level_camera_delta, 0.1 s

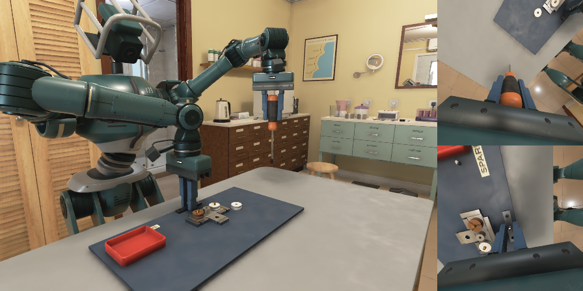R -73 256 586, 0 100 0, -74 0 68, 13. L 156 61 750, 1 100 -1, -95 2 32, 29. Base. Camera 279, 0 19 98, 100 0 0

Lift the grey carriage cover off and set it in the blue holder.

R500500500500500500525 L500500500500500500471 B500500500
